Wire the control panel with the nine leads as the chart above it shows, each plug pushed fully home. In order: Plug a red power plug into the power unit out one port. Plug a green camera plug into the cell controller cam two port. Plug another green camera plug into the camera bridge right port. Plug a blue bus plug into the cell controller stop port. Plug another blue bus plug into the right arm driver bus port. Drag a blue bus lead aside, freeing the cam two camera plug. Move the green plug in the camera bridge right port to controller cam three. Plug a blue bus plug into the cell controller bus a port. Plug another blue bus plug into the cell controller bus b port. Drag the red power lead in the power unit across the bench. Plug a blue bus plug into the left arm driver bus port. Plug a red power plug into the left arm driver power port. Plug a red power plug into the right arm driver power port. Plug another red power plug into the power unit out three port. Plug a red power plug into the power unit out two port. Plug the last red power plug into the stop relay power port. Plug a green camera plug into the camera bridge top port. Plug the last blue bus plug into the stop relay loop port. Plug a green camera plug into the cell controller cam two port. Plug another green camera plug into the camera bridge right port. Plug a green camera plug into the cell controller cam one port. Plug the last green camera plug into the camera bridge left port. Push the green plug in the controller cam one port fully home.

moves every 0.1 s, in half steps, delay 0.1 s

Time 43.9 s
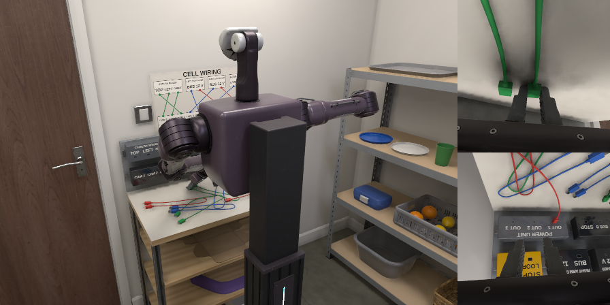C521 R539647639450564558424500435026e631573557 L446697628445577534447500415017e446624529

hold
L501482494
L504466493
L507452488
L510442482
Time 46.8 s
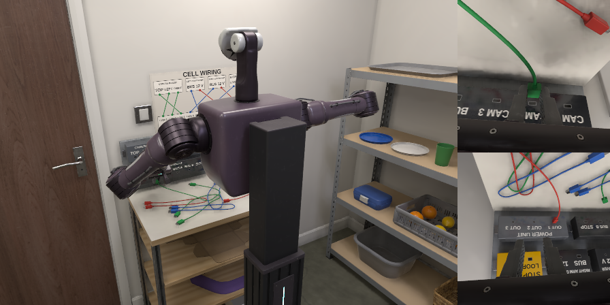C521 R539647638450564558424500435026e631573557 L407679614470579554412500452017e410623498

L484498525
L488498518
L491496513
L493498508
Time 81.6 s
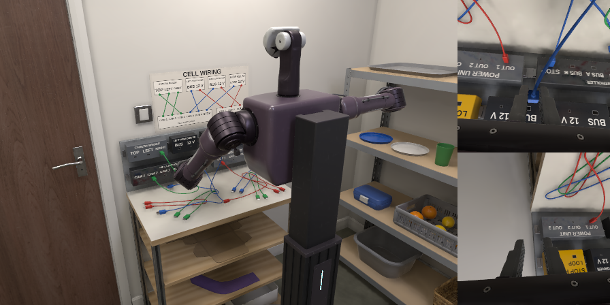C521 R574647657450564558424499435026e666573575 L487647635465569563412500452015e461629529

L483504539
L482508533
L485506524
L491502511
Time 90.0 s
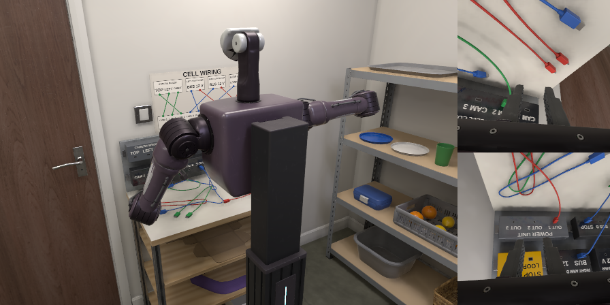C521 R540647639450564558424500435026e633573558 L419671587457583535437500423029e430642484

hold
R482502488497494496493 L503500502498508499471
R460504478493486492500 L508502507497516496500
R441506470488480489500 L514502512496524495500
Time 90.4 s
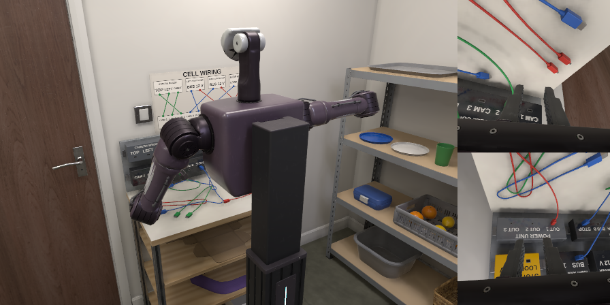C521 R536648637449567554428500431026e631574560 L421671588460584537432500426028e431643485

R430512461485476485500 L516502516494532494500
R423514457485474482500 L519504520494536494500
R419514457486472481500 L521504521494536494500
R417512456487472479500 L522502522494536494500
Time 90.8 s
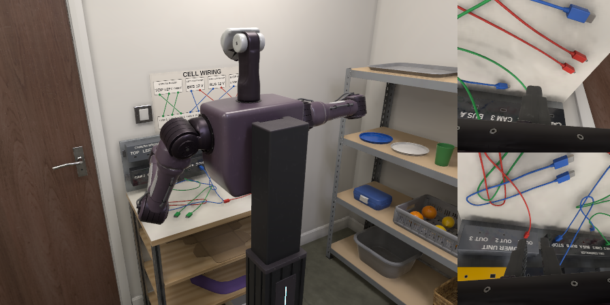C521 R520651628449579536442500418019e623580575 L425672593473587541416500446000e437645489

R416512453487470479500 L523502520491536495500
R418514454488470477500e409518585 L521502521491536495500
R419514457489472478500 L521502521490536497500
R417516463492472477500 L520502518492536498500e525488546
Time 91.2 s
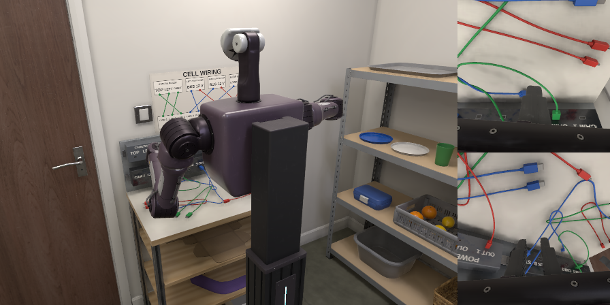C521 R502654619457589517462500408019e604584592 L429673598488591541404500472000e444644499

R420522471492472477500 L518502517492532498500e526488540
R424528485494474478500 L516500513494526499500e526490535
R426532498496474479500 L513500510496520500500e521492528
R425536507496474479500 L507498504498510499500
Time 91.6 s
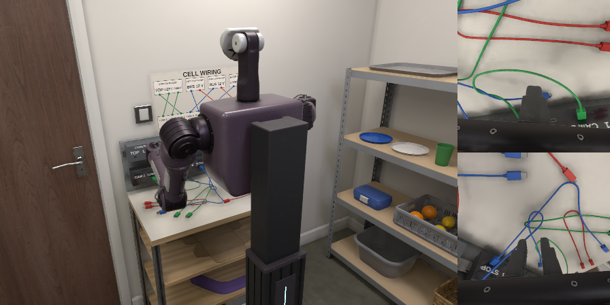C521 R485661616471595505482500402019e578586602 L433674602497593538400500492000e450643506

R428538510497476480500 L501498498500504500500
R436540512499478481500
R444538515500482484500
R458538518502490488500
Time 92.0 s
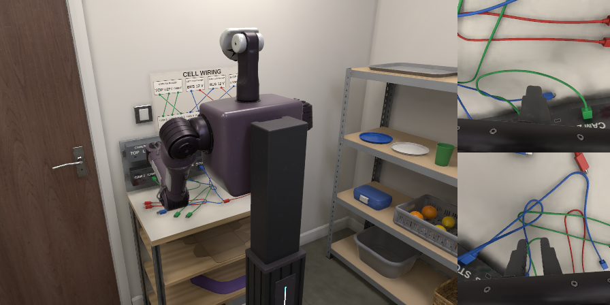C521 R470670619485599499499499400019e552587603 L433674602498593538400500494000e451643507

R471538518502494492500
R483532518500498496500
R490524513501500498500
R497514505501500498500
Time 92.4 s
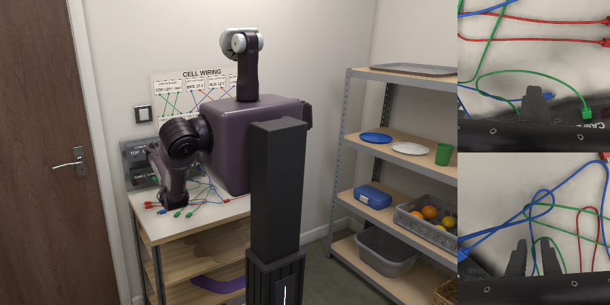C521 R465677623489599499501500400019e541589600 L433674602498593538400500494000e451643507

hold
hold
hold
hold
hold
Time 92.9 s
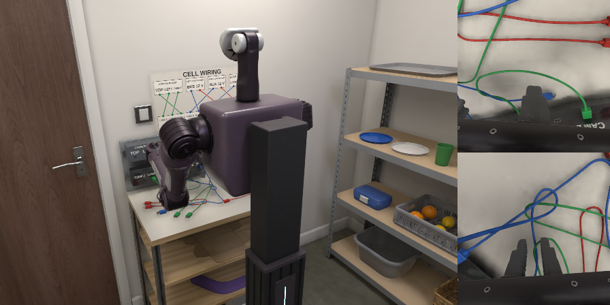C521 R465678623490599500501500400019e540589600 L433674602498593538400500494000e451643507

L501496498
R504498497
hold
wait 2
R501504498 L502500501
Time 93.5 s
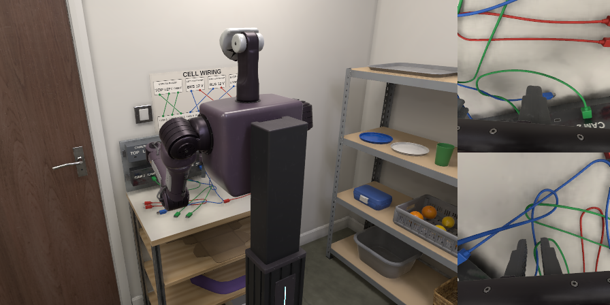C521 R466678623490599500501500400019e540589600 L433673602498593538400500494000e451642507

R501510498 L503506506
R502516497 L504512514
R502520497 L503516515
R502526497 L504518518
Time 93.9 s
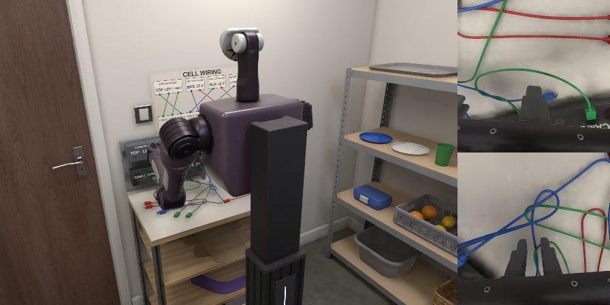C521 R466682623490599500501500400019e539591599 L434676605498593537400500494000e446642506

R502528497 L504518521500498500500
R501526498 L504520518
R501522498502500501500 L503520515
R502518497 L502522513
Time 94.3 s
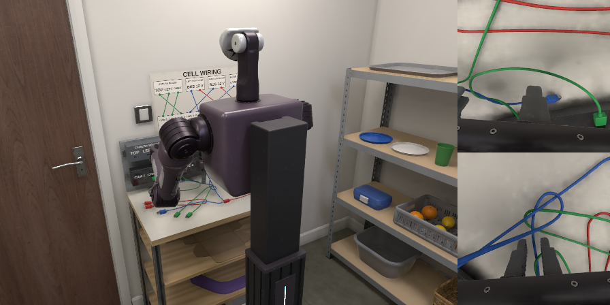C521 R466688623490599500501500400019e538594598 L434681610497593537400500493000e442640507

R504512497500500500481 L504524509
L503528506
R501500498 L501528503
L502526501
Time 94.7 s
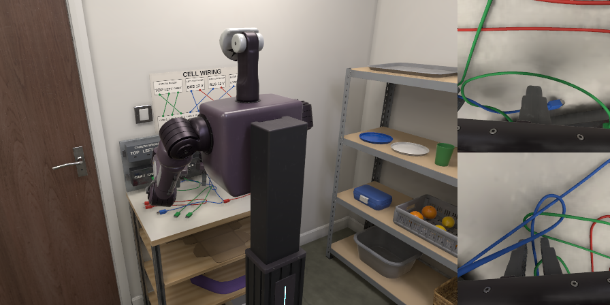C521 R466690623490599500501500400010e538595598 L434688612497593537400500493000e439639506

L502524501
L502520501
L503514499
L501506498
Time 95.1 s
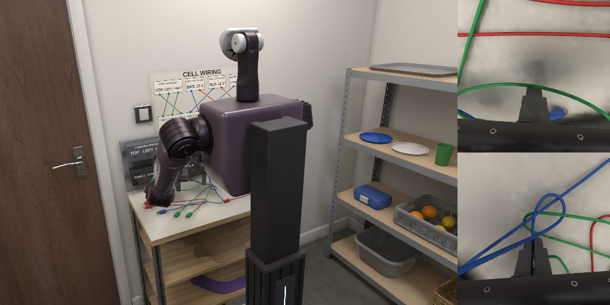C521 R466690623490599500501500400002e538595598 L434692613497593537400500493000e438639506

hold
hold
hold
R506498494502498501500 L500498488
R509498491502496501500 L496498477500498500500
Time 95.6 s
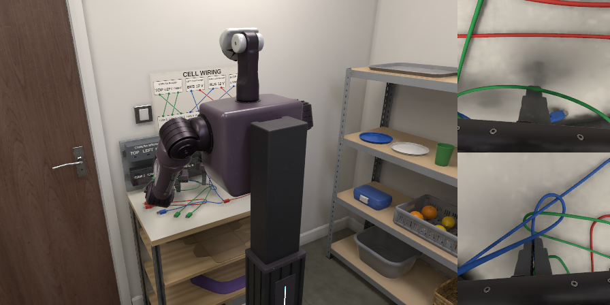C521 R466690623490599500502500400002e539595598 L434693612498593537400500493000e438639505

R513498489500494500500 L493498467500496500500
R514498487500492500500 L493498459498496499500
R517500486500492500500 L491500454497496501500
R517500486500490500500 L490500451499494502500
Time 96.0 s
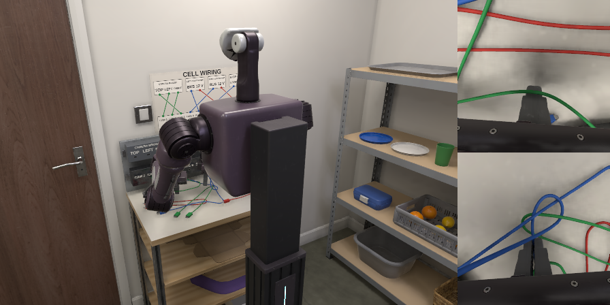C521 R468690621489599500507501400002e542595599 L433693605497593537400500491000e439642499

R517500486500490500500 L491500449500494500500
R517498486500492500500 L491500449498494499500
R517498489500492500500 L494500449498494499500
R517500494500492500500 L494502449
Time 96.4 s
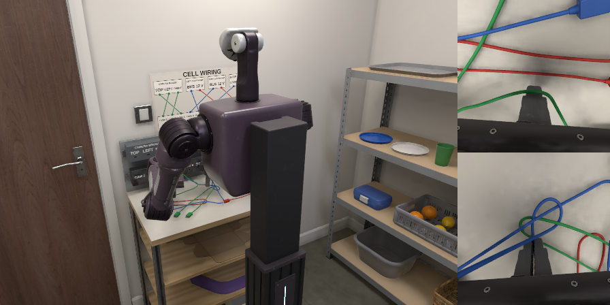C521 R471690619489599499514500401002e546595600 L430692595495593536401500486000e440646490

R516500495500494500500 L495502451497496501500
R515498497500494500500 L495502456497494501500
R514498499500494500500 L493498467498494499500
R513500501500494500500 L493500471498496499500
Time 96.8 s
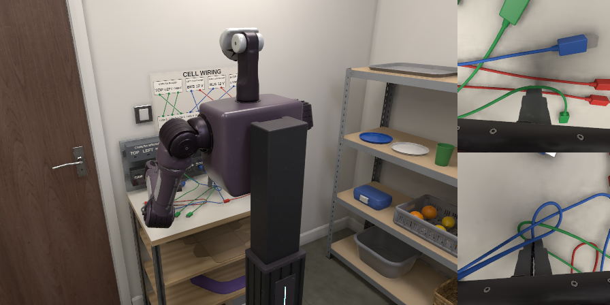C521 R474690618489599498519501402002e549594601 L429693585493593535402500483000e442648483

R513502501500494500500 L494498474498496499500
R515502502e501492503 L495500472498496499500
R514500499500496500500e501492503 L497498473500496500500
R514498499500494500500 L495498472499496502500
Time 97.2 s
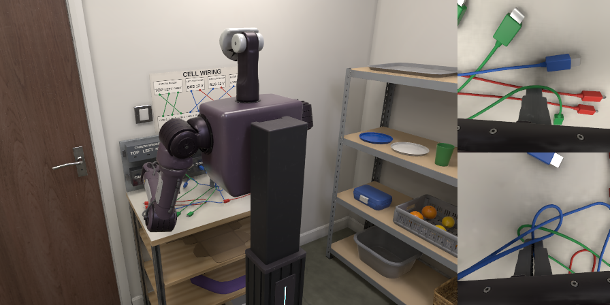C521 R477690619489599498522500403002e551593602 L428693580493594534402500480000e444649479

R512500500 L494498474
R509500500501498498500 L495500476498498499500
L497498480498496499500
L499500486
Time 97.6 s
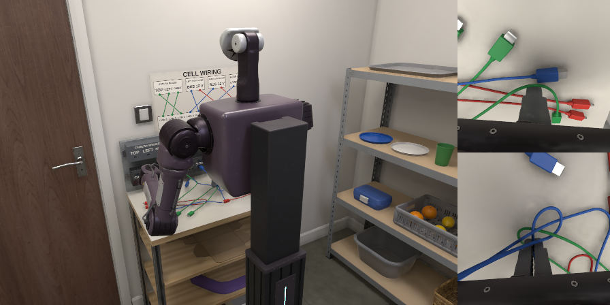C521 R479690619490599498525501403002e552593602 L426693575492594533403500477000e446649476

L500500491
L500498496
hold
hold
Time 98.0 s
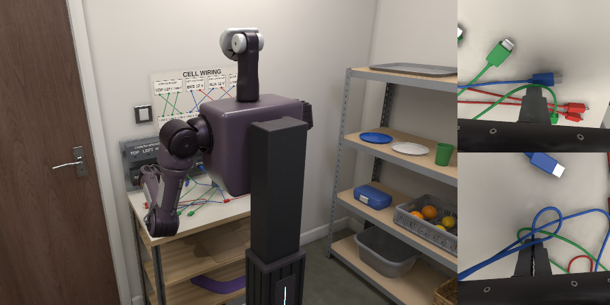C521 R479690619490599498525501403002e552593602 L426693573492594533403500477000e446649475

hold
hold
hold
hold
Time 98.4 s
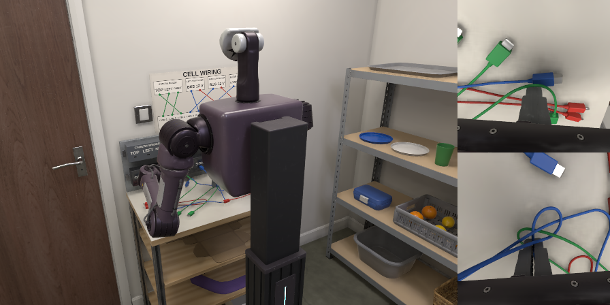C521 R479690619490599498525501403002e552593602 L426693573492594533403500477000e446649475

hold
hold
hold
hold
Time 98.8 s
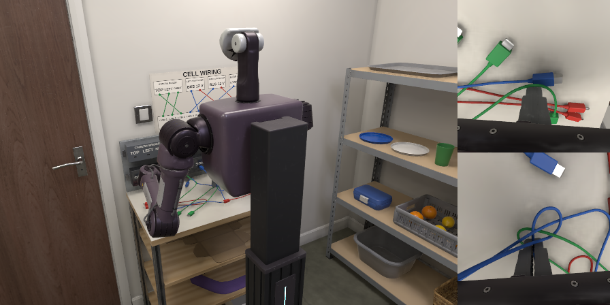C521 R479690619490599498525501403002e552593602 L426693573492594533403500477000e446649475

hold
hold
hold
hold
